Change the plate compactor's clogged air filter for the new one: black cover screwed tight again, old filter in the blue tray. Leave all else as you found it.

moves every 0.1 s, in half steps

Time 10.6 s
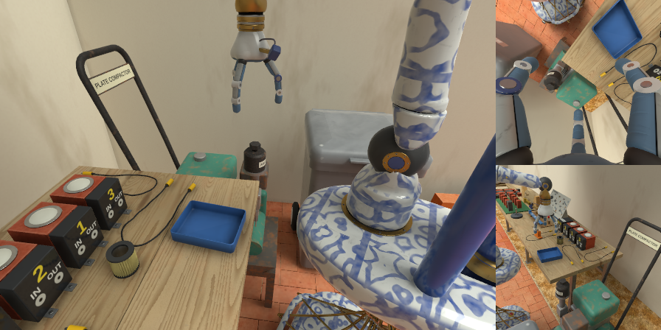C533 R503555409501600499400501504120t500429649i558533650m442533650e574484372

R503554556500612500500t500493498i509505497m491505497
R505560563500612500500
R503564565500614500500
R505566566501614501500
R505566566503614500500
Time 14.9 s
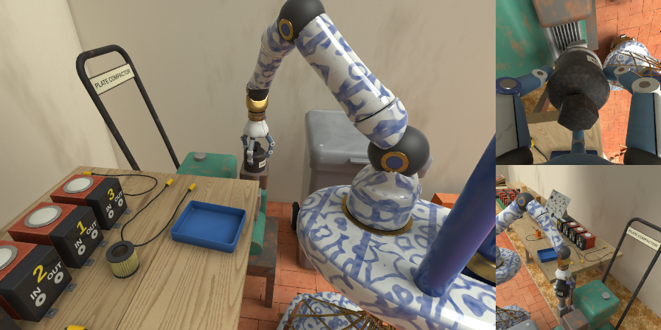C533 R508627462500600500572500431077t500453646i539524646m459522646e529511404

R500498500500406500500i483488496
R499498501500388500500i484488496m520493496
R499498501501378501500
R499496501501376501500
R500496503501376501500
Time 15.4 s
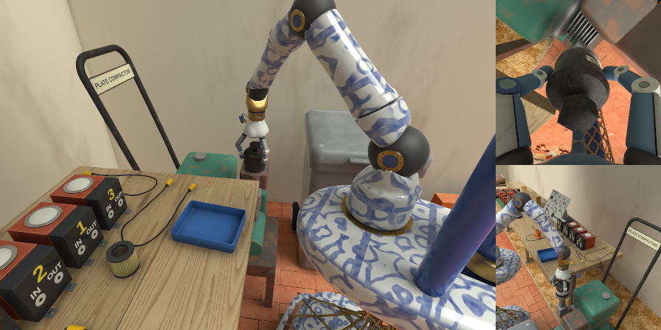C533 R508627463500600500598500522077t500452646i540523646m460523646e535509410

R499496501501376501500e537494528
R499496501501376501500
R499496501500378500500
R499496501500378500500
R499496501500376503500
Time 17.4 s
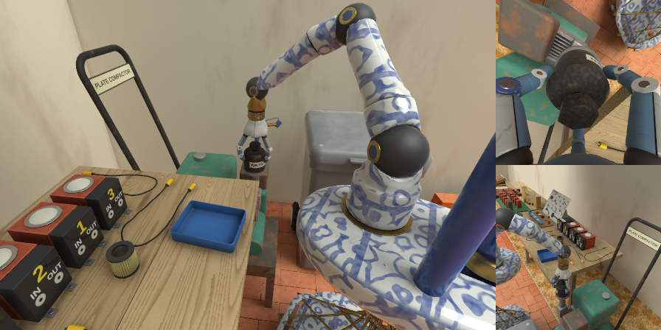C533 R508627462500600500499500400077t500452646i541523647m460523647e567516434

R500492500501380501500e534524525
R501490499501398501500
R501490499500420500500
R500492500500454500500
hold
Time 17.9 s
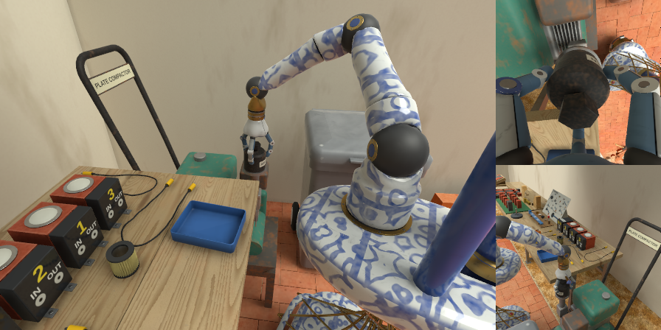C533 R508627463500600500572500430077t500452646i540523647m460524647e573521439

hold
R500492497500500500500
Rt500508499i486492497m514493497
R501492499500502500500t500503500i495497500m505498500
R501494499500506500500t500499500i500501500m499500500
R500496500500508500500t500499500i501501500m499501500
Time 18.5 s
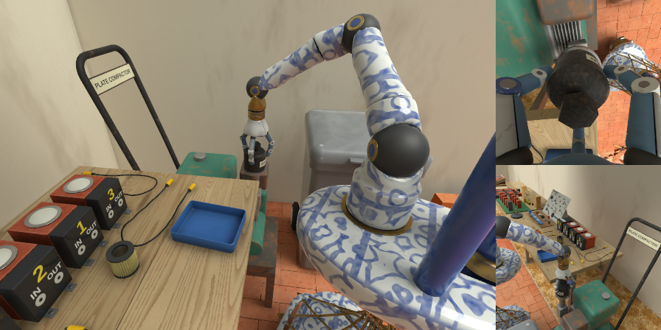C533 R508626462500600500571500430080t500451647i542523647m460524647e573521439

Rt500498500i501501500m498501500
R501500499500504500500t500498500i501501500m498501500
R501502499500508500500t500495500i504503500m495503500
R500502500500532500500t500492500i508505500m491504500
R500502500500558500500
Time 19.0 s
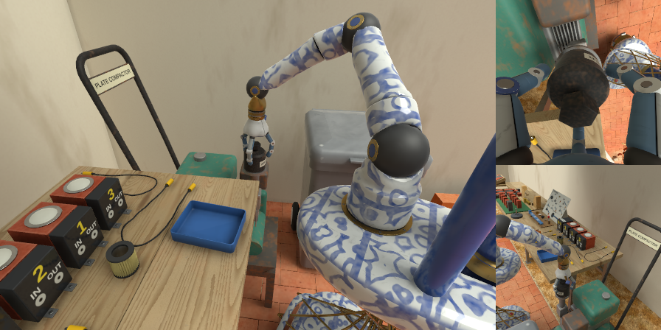C533 R508626462500600500562500422091t500446647i546527647m454527647e572520438

R500500500499588499500i504503499m495502499
R501500499499610499500
R500500500499620499500e475480477
R500498500499622499500
R500498500499622499500
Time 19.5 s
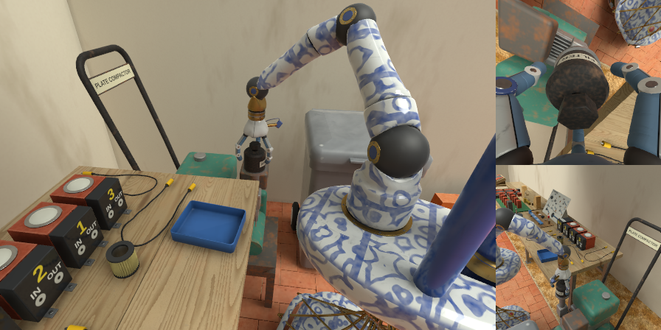C533 R508627462500600500472500404100t500442647i550529646m450529646e566515433

R499498499499624499500
R499500501500622497500
R499500501500622497500
R500500500500622500500e473488479
R500500500500622500500
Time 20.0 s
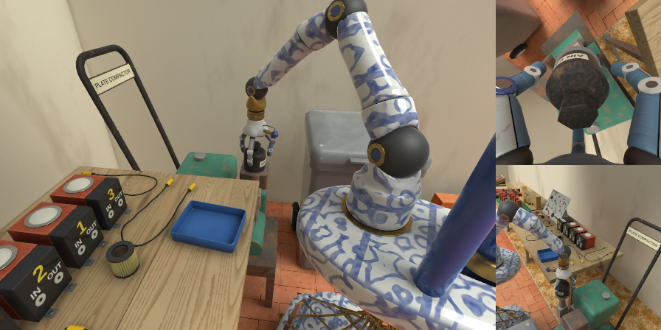C533 R508627462500600500401500483100t500442647i550530646m450529646e557510427

R501500501499622499500
R500500500499622499500
R500498500500622500500
R500498500500622500500
R500500500499622499500
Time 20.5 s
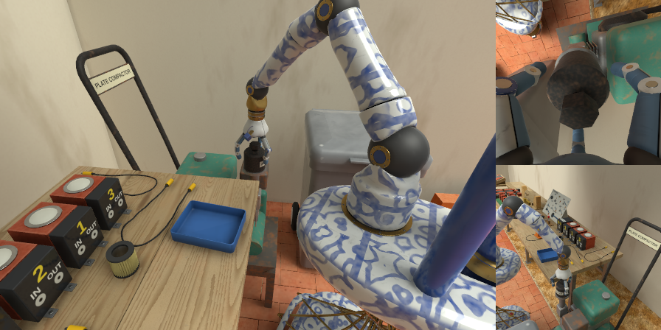C533 R508626462500600500441500581100t500442647i550530646m450529646e550508420

R500500500499622499500
R500500500500622500500
R500500500500622500500e475498480
R500500500500622500500
R500500500499622499500
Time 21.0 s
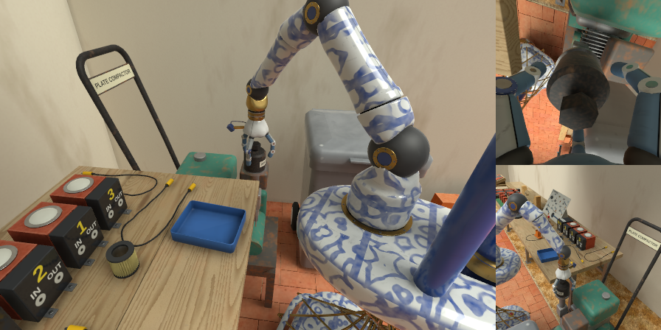C533 R508627463499600500547500588100t500442647i550530646m450529646e542508415

R499500499499622499500
R500500500499622499500
R501500501500622500500
R500500500501622499500
R499500499499622499500e472508477
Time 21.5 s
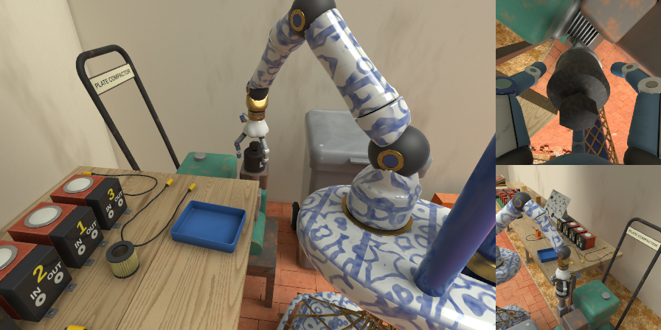C533 R508627463500600500600500497100t500442647i550530646m450529646e534509408

R499500499499618499500
R501500501500602500500
R500500500501578499500
R500498500500542500500
R500500500500514500500
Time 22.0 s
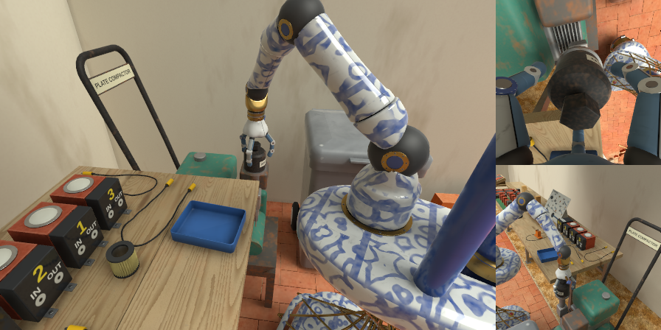C533 R507626462500600500568500426100t500442647i550530646m450529646e528511404

hold
hold
Rt500505500i498498500m503498500
Rt500510500i493495500m508496500
Rt500513500i489493500m511494500
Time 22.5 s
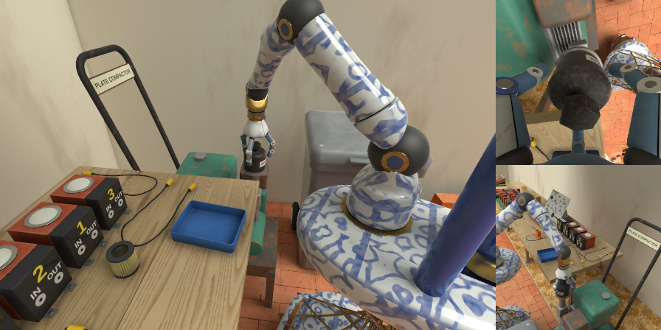C533 R508627462500600500567500426089t500449647i546527646m454527646e528511404

Rt500509500i489494500m511494500
Rt500503500i496497500m504497500
Ri497498500m502499500
Rt500507499i491495499m509495499
Rt500513497i484491497m516491497
R500498500500496500500t500514497i481489496m518490496
R500498500500470500500
R500498500500440500500
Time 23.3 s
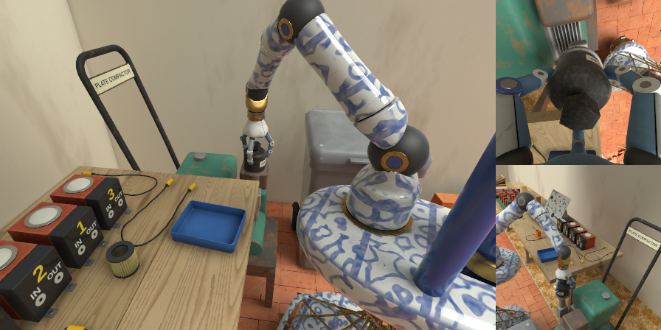C533 R508627462500600500573500432077t500454646i541524646m460523646e528511404

R500498500500410500500
R500496500500388500500i483489497
R500496500501378501500
R500496500501376501500
R500496500501378501500e537492528
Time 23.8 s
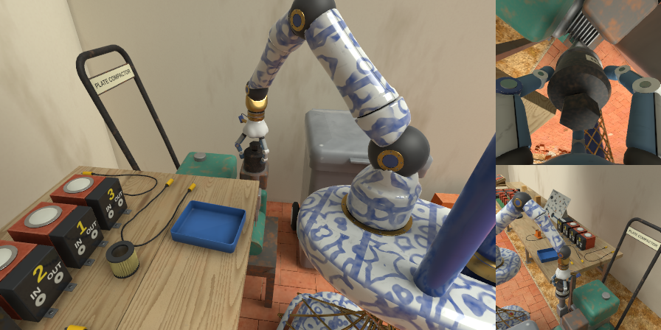C533 R508627462500600500597500523077t500454646i541524647m460523646e535509409

R499496501500378500500
R499496501500378500500
R499496501501376501500
R499496501500376503500
R499494501499378501500
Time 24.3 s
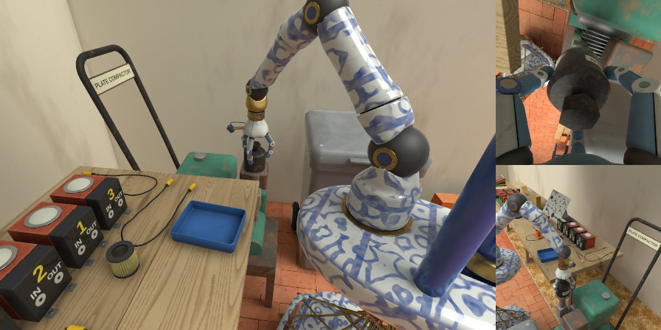C533 R508627462500600500522500598077t500453646i540524647m459523646e544508416

R499494501500378500500
R497494500501376501500
R497494500500376503500
R497494500500378503500i485489497m519492497
R499494499500378500500e537506528
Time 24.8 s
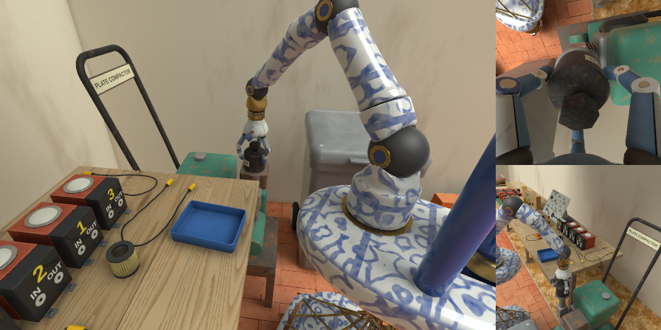C533 R508627463500600500422500563077t500452646i540523647m459522646e551508422

R499494499500376500500
R499494499499376501500
R499492499500378503500
R499492499501378501500
R499492499500376500500
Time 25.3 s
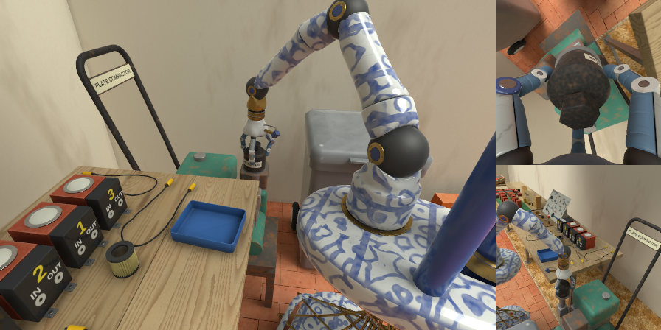C533 R508626463500600500410500457077t500453646i542522647m460523647e560511428

R500492497500376500500i483490496m516491496
R500492497500378500500
R500492497501378501500
R500492500501376501500
R501492499501376501500
